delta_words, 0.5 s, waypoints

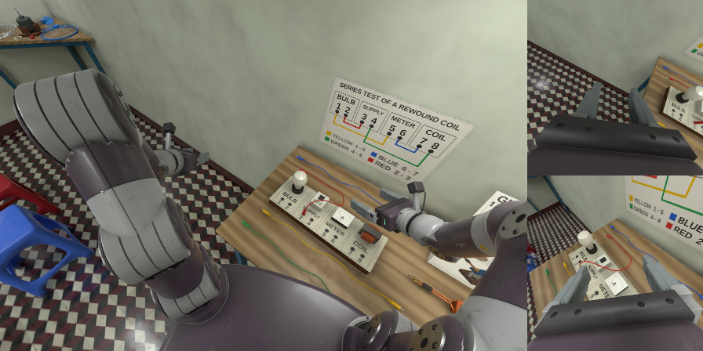R 316 569 343, -30 54 79, 93 0 36, 94. L -215 534 491, 25 61 75, 95 -1 -31, 49. Base. Camera 781, 0 80 60, 100 0 0

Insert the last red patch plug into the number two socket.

R near 1 tipaway 0 L near 1 tipaway 0 B500499640
